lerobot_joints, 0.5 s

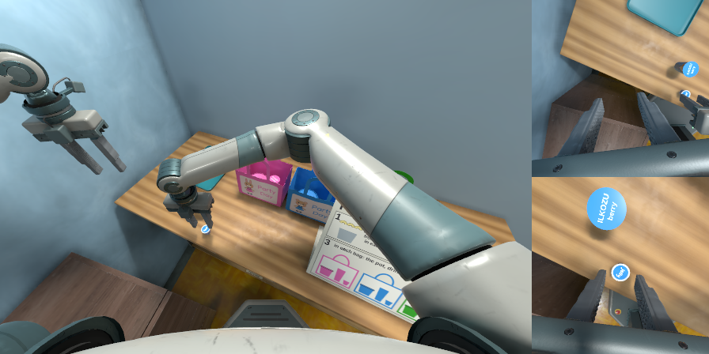R joints 86 -15 -105 88 86 -76 108, 425 230 72, 0 0 -100, -6 -100 0, 46. L joints 115 74 -104 113 -80 96 -132, 493 461 289, 0 0 -100, 15 -99 0, 54. Torso joints 780. Base. Head 0 49. Camera 133 4 662, 66 0 -75, 0 -100 0
{"right_j1.pos": 85.5, "right_j2.pos": -15.3, "right_j3.pos": -104.9, "right_j4.pos": 88.4, "right_j5.pos": 85.9, "right_j6.pos": -76.2, "right_j7.pos": 108.3, "right_grip.pos": 36, "left_j1.pos": 114.8, "left_j2.pos": 74.0, "left_j3.pos": -104.5, "left_j4.pos": 113.3, "left_j5.pos": -80.4, "left_j6.pos": 95.8, "left_j7.pos": -132.4, "left_grip.pos": 42, "t1.pos": 779.7, "forward.pos": 0.0, "left.pos": 0.0, "turn_left.pos": 0.0, "pan.pos": 0.1, "tilt.pos": 48.6}

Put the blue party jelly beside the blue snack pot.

{"right_j1.pos": 82.6, "right_j2.pos": -15.9, "right_j3.pos": -108.3, "right_j4.pos": 86.3, "right_j5.pos": 83.5, "right_j6.pos": -73.5, "right_j7.pos": 107.7, "right_grip.pos": 36, "left_j1.pos": 114.7, "left_j2.pos": 74.0, "left_j3.pos": -104.5, "left_j4.pos": 113.3, "left_j5.pos": -80.5, "left_j6.pos": 95.8, "left_j7.pos": -132.4, "left_grip.pos": 42, "t1.pos": 780.5, "forward.pos": 0.0, "left.pos": 0.0, "turn_left.pos": 0.0, "pan.pos": 0.1, "tilt.pos": 48.6}
